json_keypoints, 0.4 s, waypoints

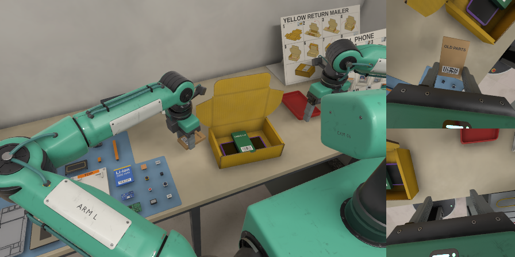R 414 -291 138, 0 0 -100, 0 -100 0, 82. L 499 146 115, 3 -8 -100, -96 -28 -1, 49. Base. Camera -8 302 687, 67 -24 -70, -37 -93 -3
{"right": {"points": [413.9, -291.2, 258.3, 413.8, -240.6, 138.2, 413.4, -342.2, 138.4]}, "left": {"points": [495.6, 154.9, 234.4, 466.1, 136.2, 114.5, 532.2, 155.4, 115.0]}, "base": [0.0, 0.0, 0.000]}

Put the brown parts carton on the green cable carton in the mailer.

{"right": {"points": [414.1, -291.7, 258.1, 414.0, -241.0, 138.0, 413.5, -342.6, 138.1]}, "left": {"points": [464.2, 56.0, 233.1, 434.9, 45.5, 113.5, 494.2, 46.3, 113.6]}}
